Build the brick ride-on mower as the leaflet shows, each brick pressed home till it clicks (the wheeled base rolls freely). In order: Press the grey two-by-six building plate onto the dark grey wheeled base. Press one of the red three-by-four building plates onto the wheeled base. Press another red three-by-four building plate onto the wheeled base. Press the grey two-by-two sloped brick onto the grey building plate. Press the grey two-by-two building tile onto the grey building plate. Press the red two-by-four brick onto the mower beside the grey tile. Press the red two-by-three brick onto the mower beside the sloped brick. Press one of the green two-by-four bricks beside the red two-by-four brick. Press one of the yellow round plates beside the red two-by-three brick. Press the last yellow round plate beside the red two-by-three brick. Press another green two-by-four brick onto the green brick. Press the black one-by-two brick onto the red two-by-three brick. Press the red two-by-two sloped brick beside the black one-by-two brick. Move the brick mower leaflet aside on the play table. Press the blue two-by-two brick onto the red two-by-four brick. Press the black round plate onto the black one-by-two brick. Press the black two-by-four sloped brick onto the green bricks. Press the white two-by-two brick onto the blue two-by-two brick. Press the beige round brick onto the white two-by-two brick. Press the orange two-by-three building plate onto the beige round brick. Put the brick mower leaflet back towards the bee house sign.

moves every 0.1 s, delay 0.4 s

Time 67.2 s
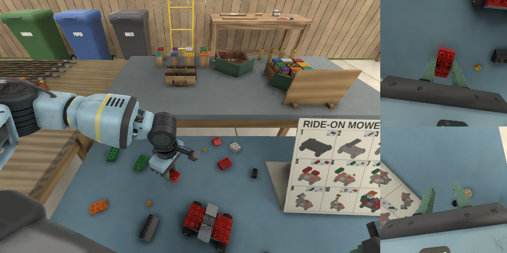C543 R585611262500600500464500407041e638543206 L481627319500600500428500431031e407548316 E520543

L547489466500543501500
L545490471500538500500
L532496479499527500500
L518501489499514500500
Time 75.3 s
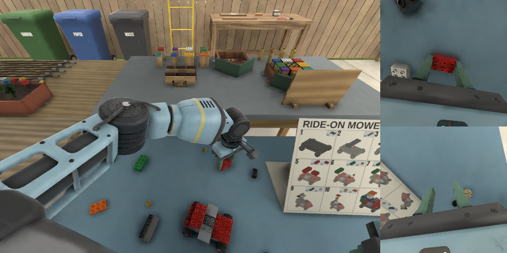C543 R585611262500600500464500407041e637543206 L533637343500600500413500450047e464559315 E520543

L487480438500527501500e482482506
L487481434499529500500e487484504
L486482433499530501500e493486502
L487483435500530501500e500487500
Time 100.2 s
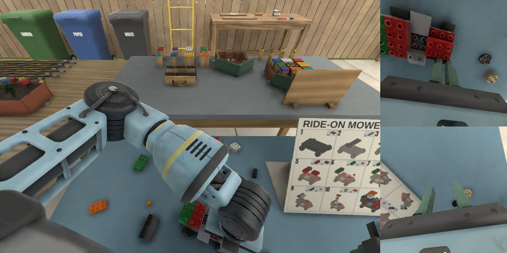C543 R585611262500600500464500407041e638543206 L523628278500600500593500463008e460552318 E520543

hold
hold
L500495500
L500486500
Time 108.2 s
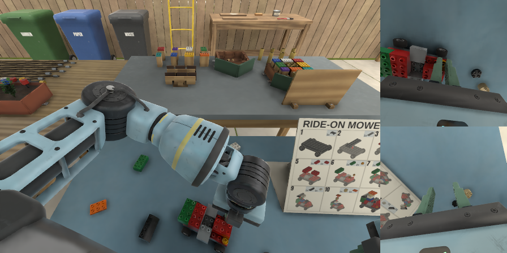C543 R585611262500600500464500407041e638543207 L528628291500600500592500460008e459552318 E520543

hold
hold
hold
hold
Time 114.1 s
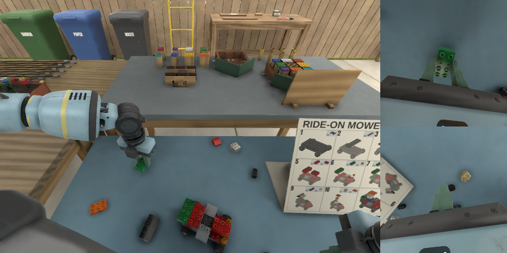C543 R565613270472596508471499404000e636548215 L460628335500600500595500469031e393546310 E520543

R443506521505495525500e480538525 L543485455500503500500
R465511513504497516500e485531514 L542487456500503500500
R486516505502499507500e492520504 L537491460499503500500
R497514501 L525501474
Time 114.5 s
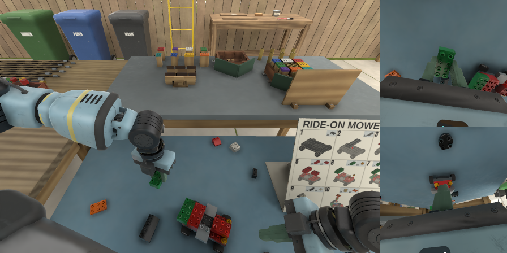C543 R534615281433574511483499402000e629561229 L479621316500600500593500465031e407544317 E520543

R499510500 L511512488
R500505500 L502512497
hold
hold
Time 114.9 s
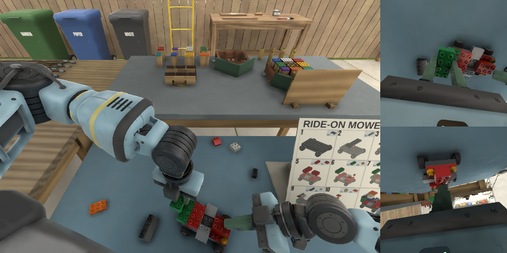C543 R521620286420558511487500401000e625570233 L497617297499600500592501460031e426543321 E520543

L501500501500501500500
hold
hold
hold
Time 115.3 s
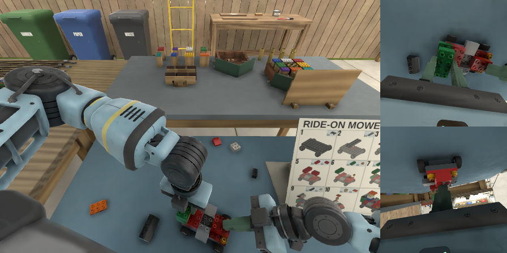C543 R521621286419558511486500401000e625570233 L497620296500600500592500461031e427545321 E520543

hold
L499502501
L498504502
L498505501
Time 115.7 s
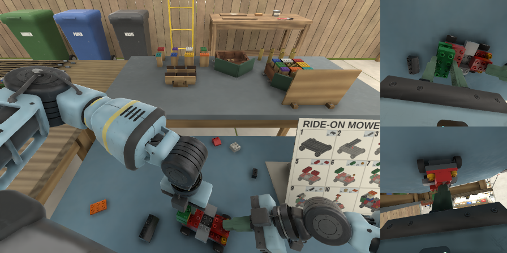C543 R521621286419558511486500401000e625570233 L498620296500600500592500460031e427545321 E520543

L499504501
L500503501
L501503501
L501503501
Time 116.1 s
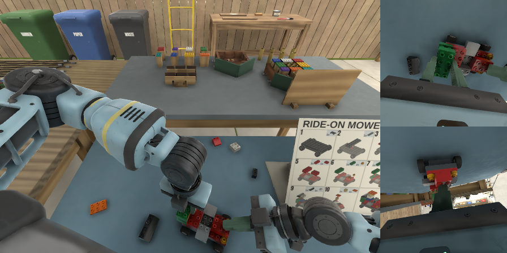C543 R521621286419558511486500401000e625570233 L497621297500600500592500460031e426546321 E520543

hold
L500501502
L500502502
hold
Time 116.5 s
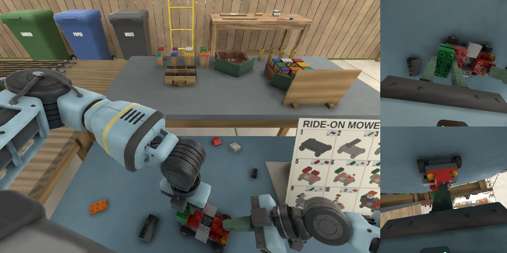C543 R521621286419558511486500401000e625570233 L497622297500600500592500460031e426547321 E520543

L500503501
L500506500e503499500
L500509500
L499512500500500500500
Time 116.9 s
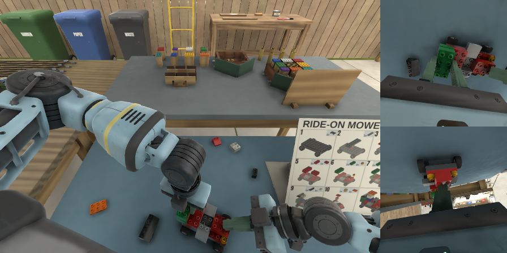C543 R521621286419558511486500401000e625571233 L497622297500600500591500459031e426547321 E520543

L499514501
hold
L499511501
L499507501
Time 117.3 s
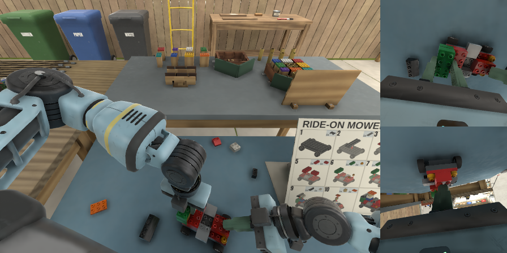C543 R522621286419558511486500401000e625571233 L497623297500600500591500459031e427547322 E520543

L499503501
L499502500
hold
hold
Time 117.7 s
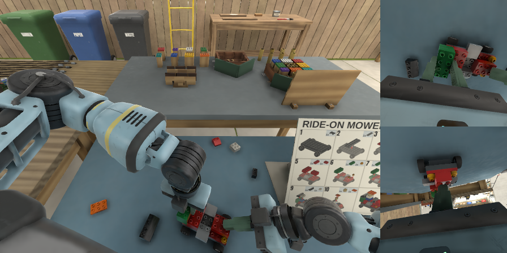C543 R522621286419558511486500401000e625571233 L497623297500600500591500459031e427547322 E520543

L499502500500500500523
hold
L500501500
hold
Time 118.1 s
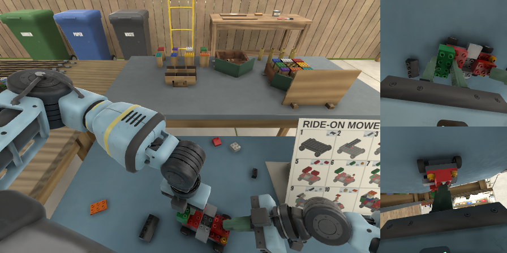C543 R521621286419558511486500401000e625571233 L497623297500600500591500459031e427547321 E520543

R501499500 L500495501
R502490499500500498500 L500488501
R516485494499500492500 L505481507501505500500
R541488485497500482500 L514477519502513499500
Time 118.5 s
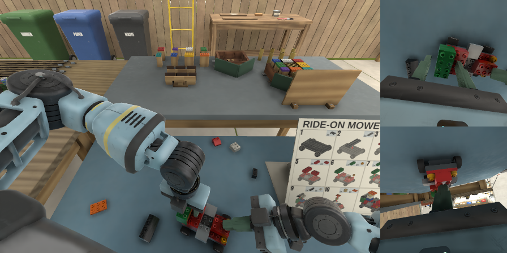C543 R521621286419558511486500401000e625571233 L497624297500600500591500459054e427547321 E520543

R560493478496500475500e519461477 L525483533504522498500
R567495475496500472500e518460473 L534496544505530496500
R569495475496500471500 L541506547505535495500e523502501
R570494474495500470500 L545509546505537494500e526507501
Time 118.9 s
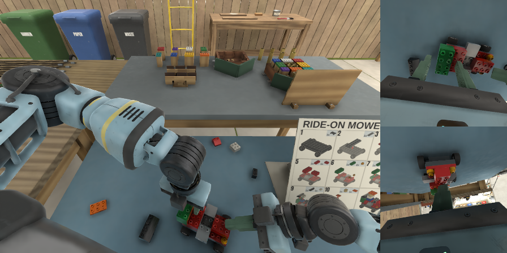C543 R530616283428568510486500401000e629563229 L500616301501600501587500451054e427543321 E520543

R570493474495499470500 L550508541505538493500e530511500
R568493475495499471500 L554509534504539493500e535515498
R557493480496500476500 L558508526503538492500e542517495
R539496485497500483500 L562509518501537492500e547520490
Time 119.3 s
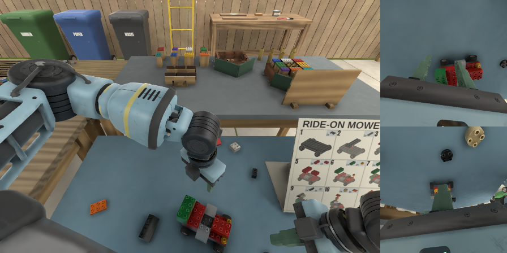C543 R559614272463593506486501401000e635548217 L516617320510599506554500416054e436543322 E520543

R522497491498500490500 L559511512500533493500e552522486
R509499496 L551513507500528494500e549522482
R502500499499500498500 L541516504500522494500e545521481
L524518502500513496500
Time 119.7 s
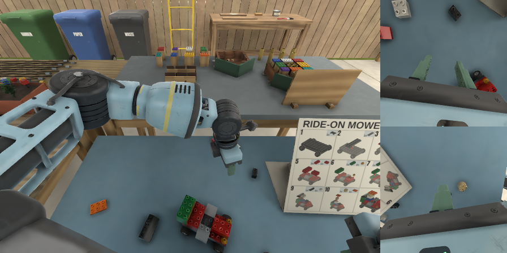C543 R582612264494600502486501401000e637543207 L537620332521598501506500400054e454550320 E520543

L508518501
L502511501
L501504499
hold
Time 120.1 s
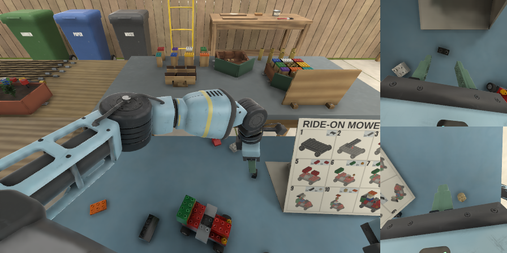C543 R585611262501600500486500401000e637542207 L557625334527596490468499405054e472559312 E520543

hold
L501508498
L503516496
L503520496
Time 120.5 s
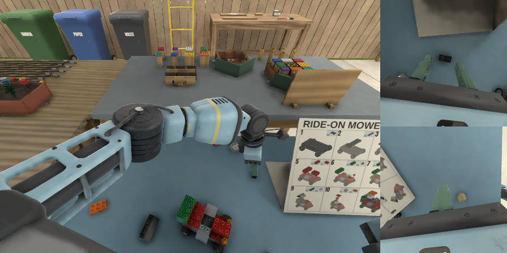C543 R585611262501600500486500401000e637542207 L558629334528596490467500406054e473560311 E520543

L501517498
L500510499
L500504500
hold
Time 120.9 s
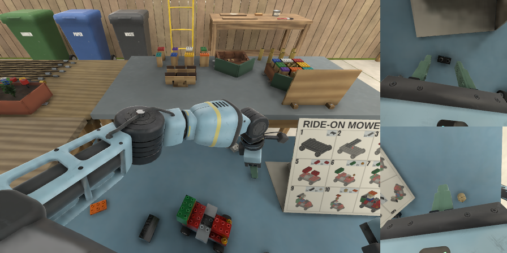C543 R585611262501600500486500401000e637542207 L559635333528596490467500406054e475563310 E520543

hold
L500500500500500500460
L500500500500500500460
L500500500500500500460
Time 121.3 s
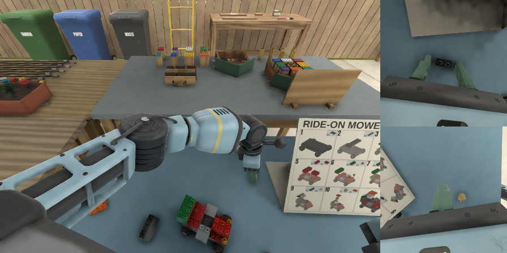C543 R585611262501600500486500401000e637542207 L559637333528596490467500406054e475565309 E520543

L500500500500500500462
hold
hold
L500498500
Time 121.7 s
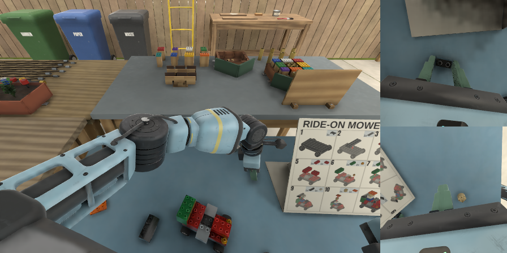C543 R585611262501600500486500401000e637542207 L559637333528596490467500406031e475565309 E520543

L499492500
L497485498
L489481489500501500500
L480481479e468483518
R500500500 L472482471500502500500e462481519
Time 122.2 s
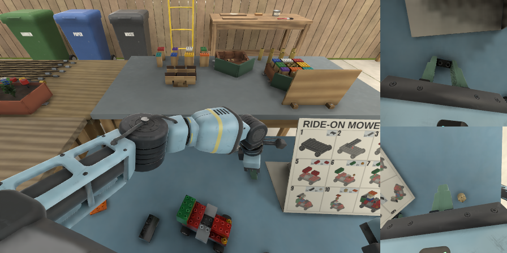C543 R585611262501600500486500401000e637542207 L559636333528596490467500406031e475564309 E520543

L466484464e459484517
L462486459499502501500e458487513
L460485457499502501500e460486510
L459485456499503500500e463487507
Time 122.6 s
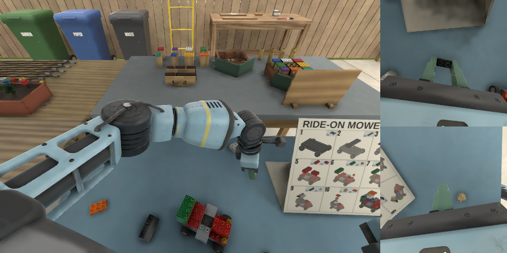C543 R585611262501600500486500401000e637542207 L550627323528596491465501406031e462558316 E520543

L458486455e464488505
L459486456499502501500e468488503
L460489458499502501500e472491501
L468495466499502500500
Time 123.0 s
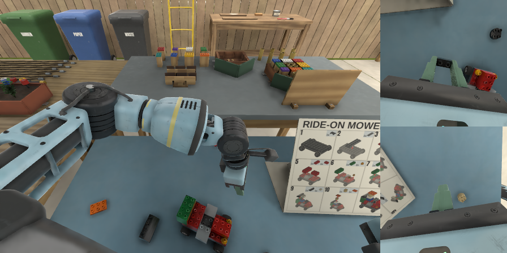C543 R585611262501600500486500401000e637543207 L533621305528595490462501407031e445552321 E520543

L481507480
L493513492500501501500
hold
L500502500
